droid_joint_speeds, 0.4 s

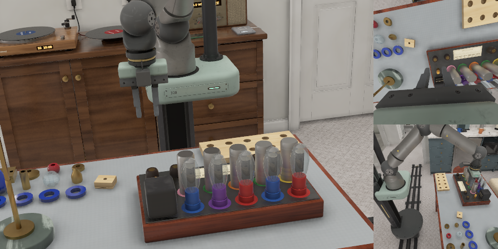R joints -12 44 -42 79 30 68 151, 624 -138 228, 0 0 -100, 7 100 0, 30. Torso joints 510. Base. Camera 1767 -186 675, -91 11 -39, 15 99 -7

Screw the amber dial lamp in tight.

[-0.27, -0.52, -0.17, 0.83, -0.19, -0.33, -0.14, 0.72, 0.000, 0.000, 0.000, 0.000]
